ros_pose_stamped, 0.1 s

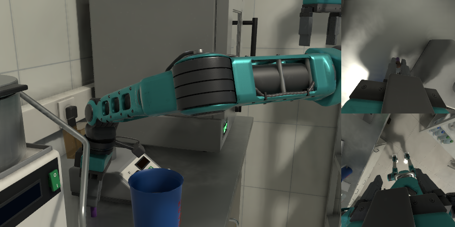R 283 22 386, 0 0 -100, 0 -100 0, 94. L 353 637 46, 9 15 -98, 87 -50 0, 15. Camera -340 798 433, 85 -45 -26, -47 -88 0
right_pose: {position: {x: 0.2827, y: 0.0223, z: 0.3865}, orientation: {x: -1.000, y: 0.001, z: 0.000, w: 0.001}}
right_gripper: {position: 0.0940}
left_pose: {position: {x: 0.3531, y: 0.6375, z: 0.0456}, orientation: {x: -0.862, y: -0.498, z: -0.078, w: 0.043}}
left_gripper: {position: 0.0148}

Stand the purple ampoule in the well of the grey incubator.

left_pose: {position: {x: 0.3535, y: 0.6372, z: 0.0511}, orientation: {x: -0.863, y: -0.498, z: -0.078, w: 0.043}}
left_gripper: {position: 0.0109}
